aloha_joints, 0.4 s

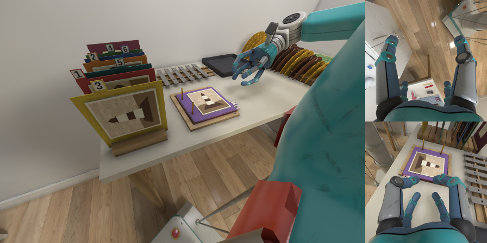R joints -21 66 8 87 128 -80 25, 278 -478 55, 22 82 -53, 69 -51 -51, 40, tips 0 -27 123, 27 0 123, 0 27 123, -27 0 123. L joints 81 105 -58 110 -67 103 -62, 343 467 347, 0 1 -100, 0 -100 -1, 126, tips 0 73 123, 73 0 123, 0 -73 123, -73 0 123. Torso joints 475. Base. Head -45 46. Camera 133 -57 247, 49 -49 -72, -71 -71 0
[1.407, 1.829, -1.019, 1.912, -1.173, 1.798, -1.083, 1.00, 0.000, 0.073, 0.123, 0.073, 0.000, 0.123, 0.000, -0.073, 0.123, -0.073, 0.000, 0.123, -0.369, 1.149, 0.136, 1.521, 2.240, -1.399, 0.438, 0.32, 0.000, -0.027, 0.123, 0.027, 0.000, 0.123, 0.000, 0.027, 0.123, -0.027, 0.000, 0.123, 0.475, 0.000, 0.000, 0.000, -0.786, 0.801]

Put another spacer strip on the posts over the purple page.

[1.407, 1.829, -1.019, 1.912, -1.173, 1.798, -1.083, 1.00, 0.000, 0.073, 0.123, 0.073, 0.000, 0.123, 0.000, -0.073, 0.123, -0.073, 0.000, 0.123, -0.073, 1.267, -0.009, 1.431, 2.046, -1.536, 0.284, 0.32, 0.000, -0.027, 0.123, 0.027, 0.000, 0.123, 0.000, 0.027, 0.123, -0.027, 0.000, 0.123, 0.475, 0.000, 0.000, 0.000, -0.784, 0.801]
